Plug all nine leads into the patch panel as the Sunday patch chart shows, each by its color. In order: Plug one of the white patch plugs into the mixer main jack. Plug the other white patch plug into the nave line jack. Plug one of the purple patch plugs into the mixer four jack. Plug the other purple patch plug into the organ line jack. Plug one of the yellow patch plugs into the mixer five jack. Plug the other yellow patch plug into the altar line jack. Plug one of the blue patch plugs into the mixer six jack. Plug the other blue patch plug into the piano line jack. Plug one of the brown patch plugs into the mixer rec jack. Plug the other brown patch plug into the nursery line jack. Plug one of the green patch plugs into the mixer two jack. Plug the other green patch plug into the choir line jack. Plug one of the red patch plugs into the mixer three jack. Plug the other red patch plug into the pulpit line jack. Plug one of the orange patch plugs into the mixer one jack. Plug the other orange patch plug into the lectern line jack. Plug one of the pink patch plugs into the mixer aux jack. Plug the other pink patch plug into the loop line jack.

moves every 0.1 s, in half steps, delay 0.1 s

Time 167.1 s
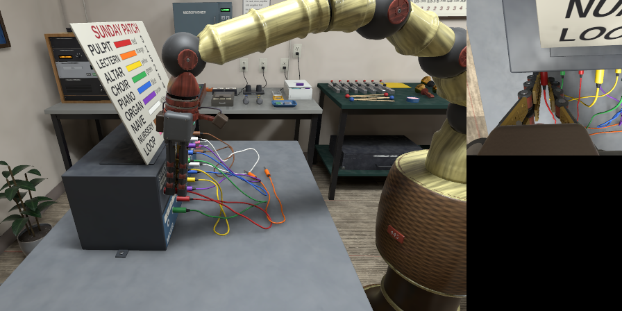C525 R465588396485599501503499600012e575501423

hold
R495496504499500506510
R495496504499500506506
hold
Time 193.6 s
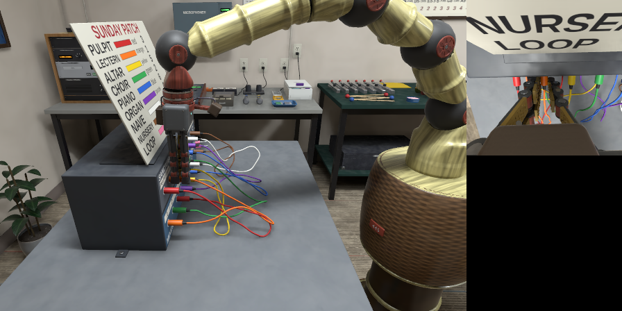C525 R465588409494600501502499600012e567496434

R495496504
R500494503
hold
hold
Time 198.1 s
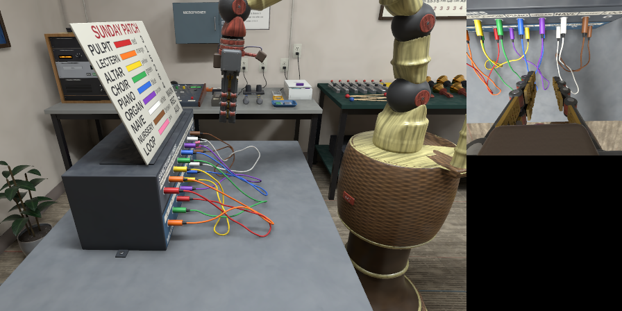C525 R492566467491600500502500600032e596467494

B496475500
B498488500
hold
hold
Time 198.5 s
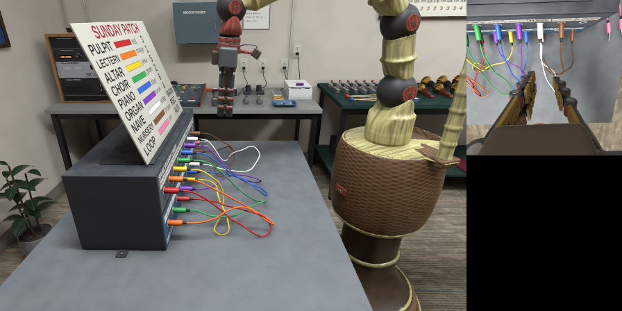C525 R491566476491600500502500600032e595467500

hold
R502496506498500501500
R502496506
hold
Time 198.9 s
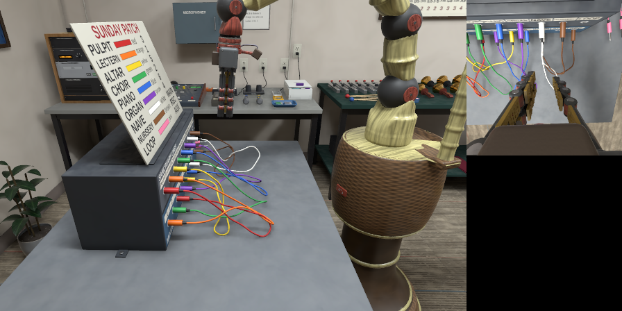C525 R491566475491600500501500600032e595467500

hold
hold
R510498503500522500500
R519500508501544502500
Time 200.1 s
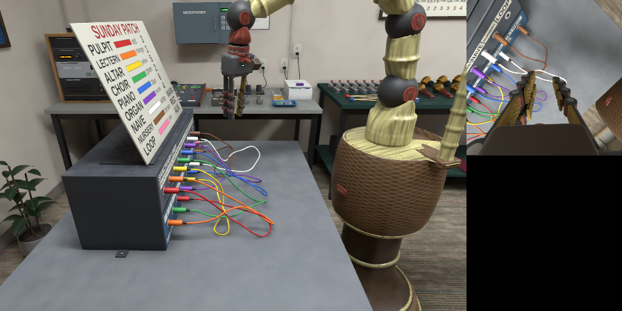C525 R498574489493599510584500554032e598466504

R507538583503570500500
R505538590503572500500
R504540593503572500500
R500540591503570500500
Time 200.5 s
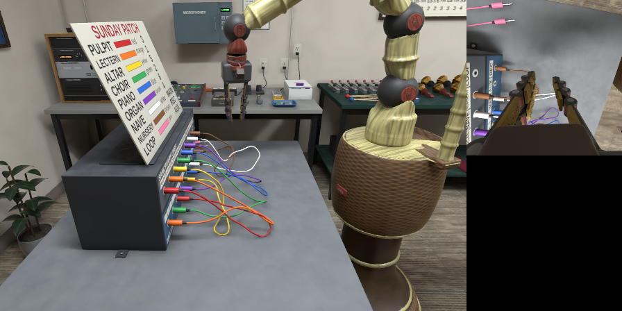C525 R499582507500599513600500504032e593469509

R494538589504570499500
R485534585504572499500
R474532577504572499500
R459528568503570500500
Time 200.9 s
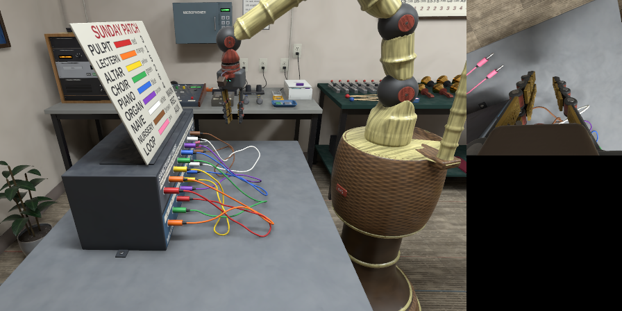C525 R497591526507599513588500453032e583475515

R434520549503564500500
R412512531503560500500
R401514514502554499500
R401522507502548499500
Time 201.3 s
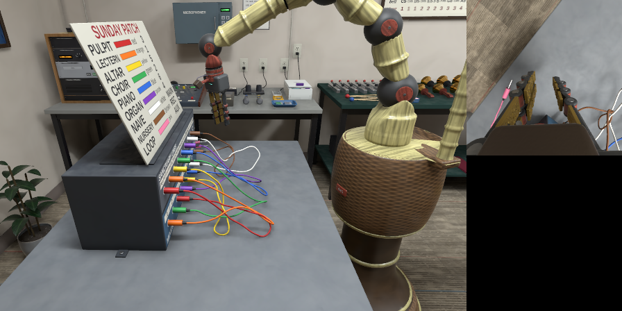C525 R481595535514599509557500418032e565488520

R406534503503546500500
R413544502503544500500
R431544503501536502500
R453536501500524503500
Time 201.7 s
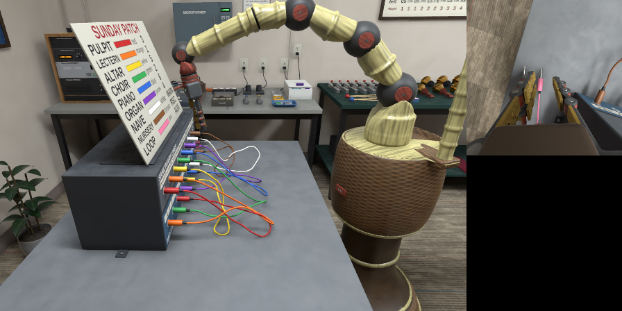C525 R461603536518598505527500404032e548508523

R479516499500512503500
hold
R502494496
hold
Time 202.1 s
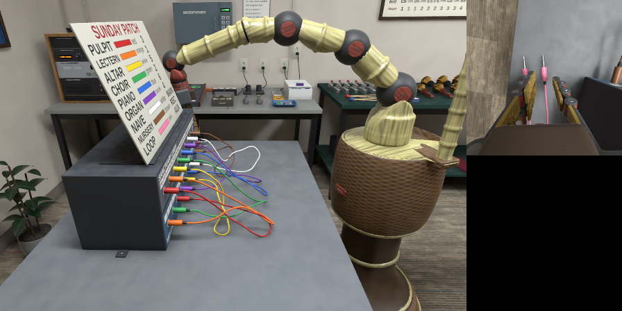C525 R456607536518598503519500402032e546512523

R502502499501500502500
R499516498501504502500
R498534497501508502500
R498546497500508500500
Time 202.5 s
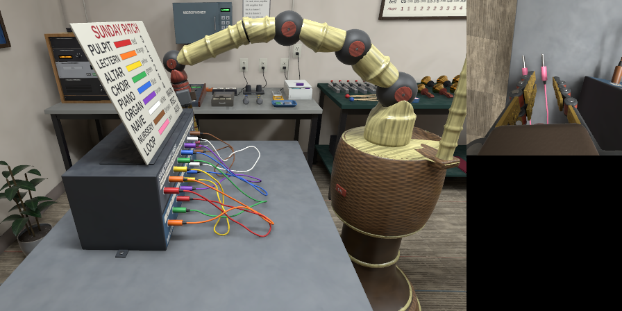C525 R456610536517598503517500401032e545514523

R498546497500506500500
R502538499
R503528498
R504512499
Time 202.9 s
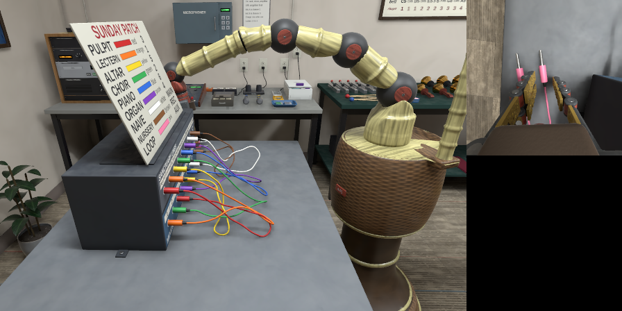C525 R455620536518598503513500401032e543519523

hold
hold
R504500499500500500468
hold
hold
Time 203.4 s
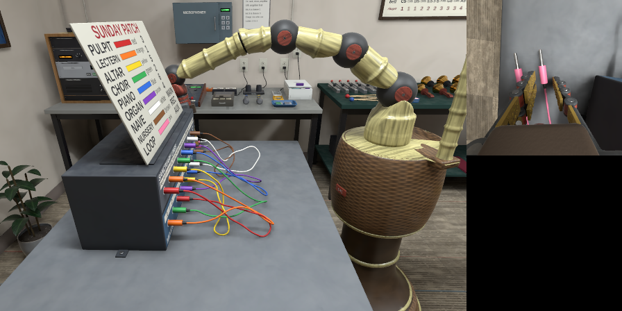C525 R455621536517599503513501401032e543519523

hold
hold
hold
hold
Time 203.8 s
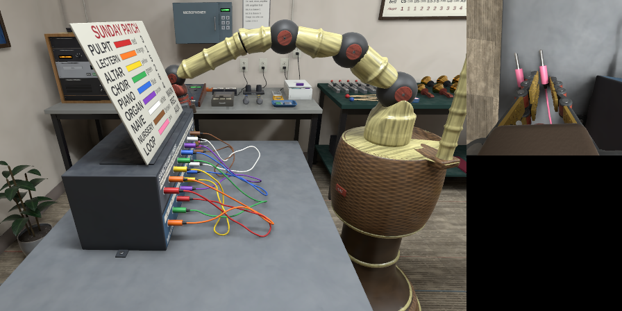C525 R455621536517599503513501401013e543519523

hold
R503498498
hold
hold
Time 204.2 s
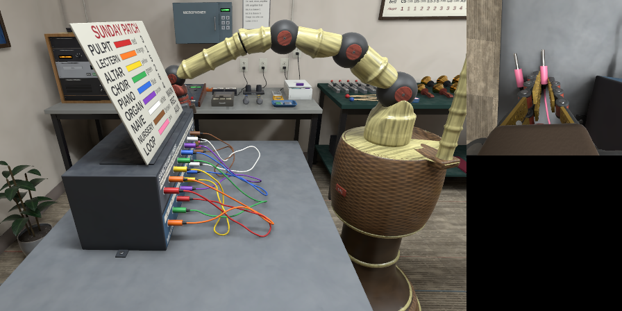C525 R455621536517598503513501401012e543519523

hold
R503472498
R506446498
R516422498501498502500
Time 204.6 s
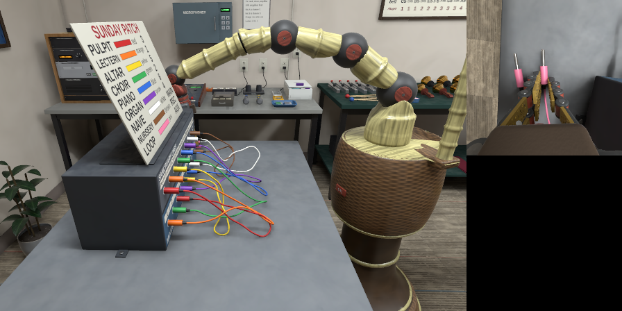C525 R455618536517598503513500401012e544516523

R534424498501492502500
R565438495503482500500
R591456492506474501500
R605464488506468501500
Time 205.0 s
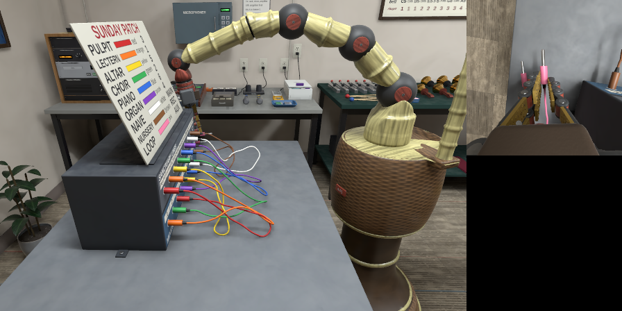C525 R464605535515599506522502403012e556499521

R607462487506466501500
R604460484507462499500
R601460479508458501500
R599456473508452504500
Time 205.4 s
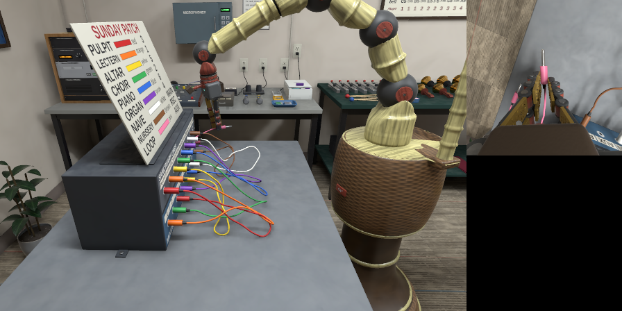C525 R484599533511599513543507410012e570485518

R598452469508446504500
R594446464508440504500
R588444459508436507500
R574446455506432508500
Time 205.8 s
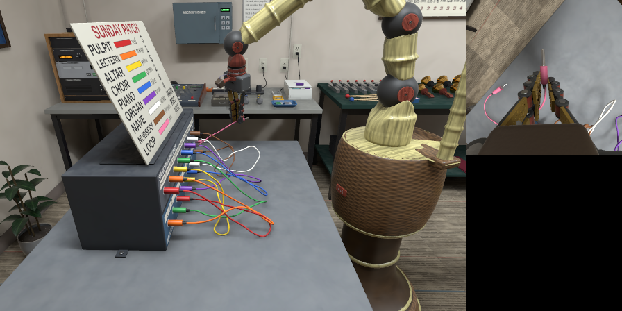C525 R506588526498597522578515439012e602466512

R558452457505428509500
R536464462503426510500
R517474466501428512500
R499484470500428513500
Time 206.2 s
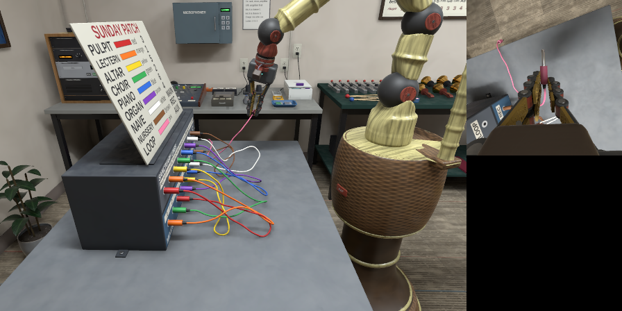C525 R517580517479595520596524487012e623460511

R486490473497428512500
R474498477496430511500
R465500482496434511500
R459506486493438511500
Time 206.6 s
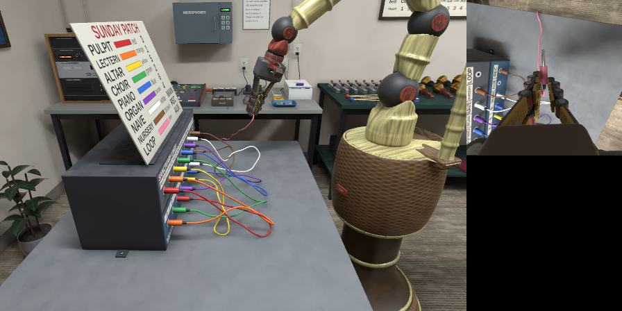C525 R513579511464593504588532536012e626460512

R455508487493442511500
R450510488493444511500
R446510486490442510500
R445512488489438509500
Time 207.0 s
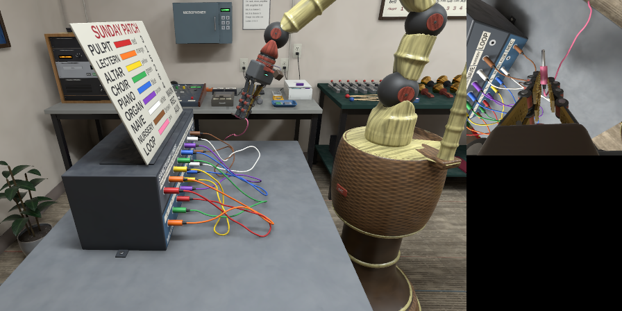C525 R504581508461591484563539567012e617463515

R439512487486434508500
R435514482486430508500
R435528475487434505500
R440546466488444504500
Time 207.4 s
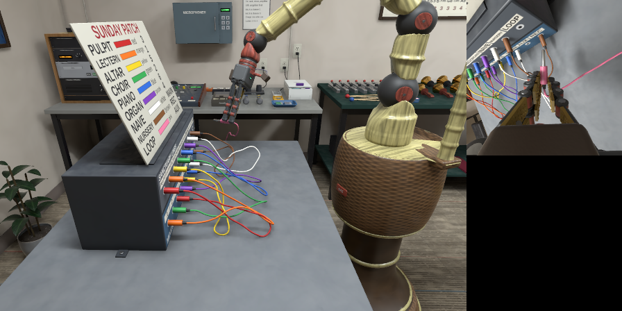C525 R491585504471587460523547586012e596472520

R458560459492464503500
R475564456495484504500
R487564454
R489564457
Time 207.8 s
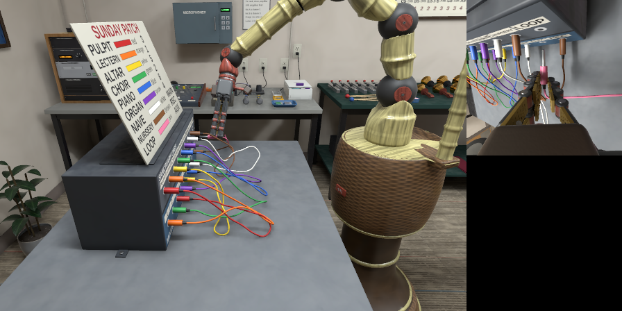C525 R482599496481585451502551586012e582482520

R489560463
R484550470
R490530480
hold
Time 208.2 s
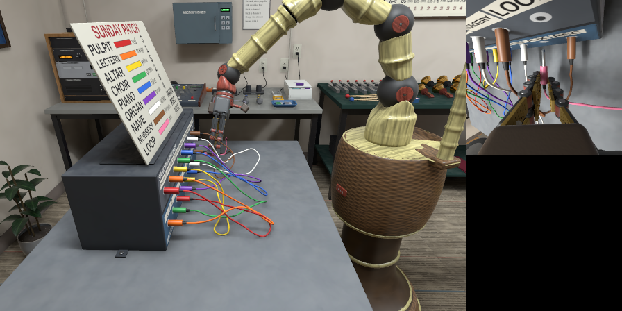C525 R479611488481585450502551586012e575488517

hold
R503494500500500500500
hold
hold
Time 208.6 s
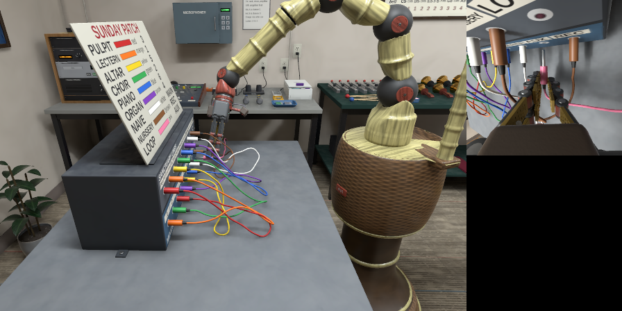C525 R479611488481585450502551586012e575488517

hold
hold
hold
hold
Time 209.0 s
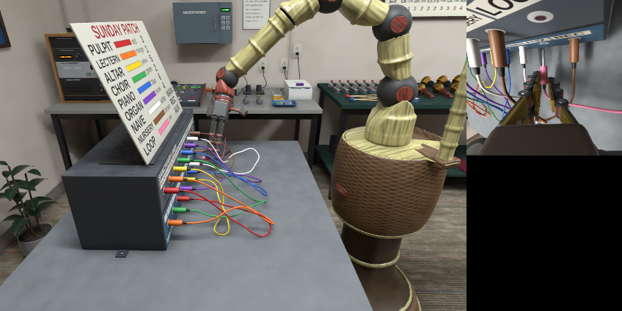C525 R479611488481585450502551586012e575488517

hold
hold
hold
hold
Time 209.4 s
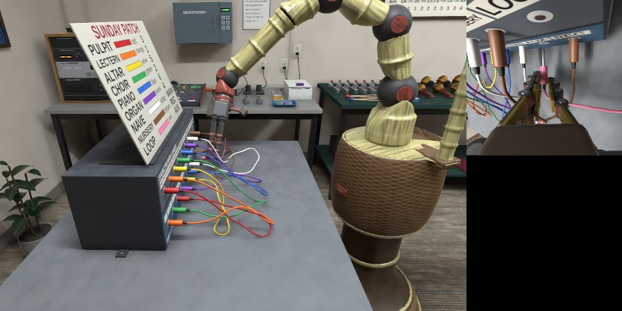C525 R479611488481585450502551586012e575488517

hold
hold
hold
hold
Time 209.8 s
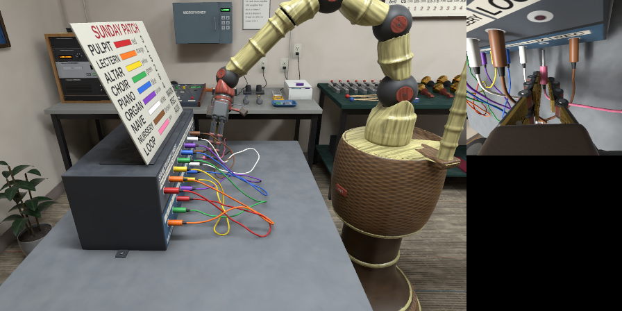C525 R479611488481585450502551586012e575488517

hold
R498496504500498500500
R492496506502496499500
R487496505
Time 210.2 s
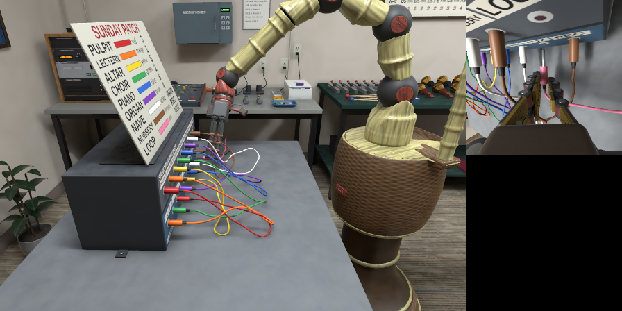C525 R478611489481585450502551586012e574488518

R486496501
R482496499498500501500
R477496500
R471496502
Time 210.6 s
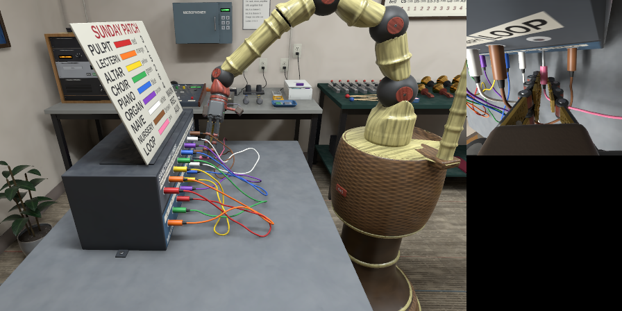C525 R474611489482585450501551586012e571491518

R468498502500500500500
R464496500
R463496501
R462496500
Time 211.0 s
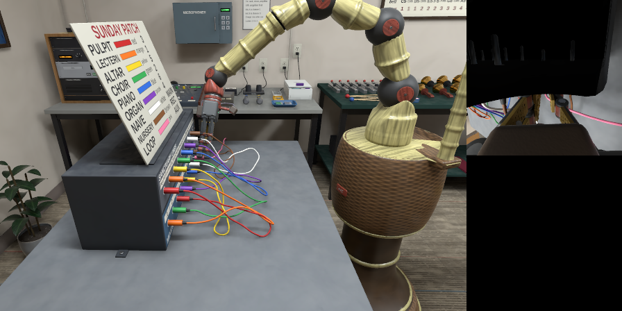C525 R469611489484585450501551586012e566494518

R474498500
R482496499
R489496499
R494496499
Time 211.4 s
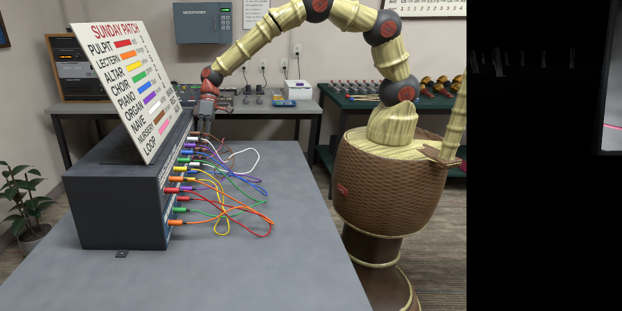C525 R469611489485585450501551586012e565495518

R499496498
R500496500
hold
hold
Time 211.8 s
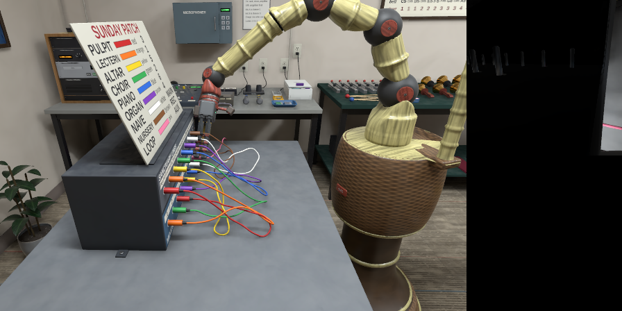C525 R469611489484585450501551586012e567494518

hold
hold
hold
hold
